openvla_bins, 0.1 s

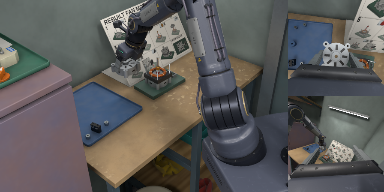R 448 -388 1149, -94 -9 33, 25 -84 48, 110. L -72 -122 1406, -28 57 77, 68 -45 58, 82. Base. Camera 857, -5 -82 -58

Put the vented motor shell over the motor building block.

128 128 128 128 128 128 255 143 117 130 128 130 130 166 128 128 128
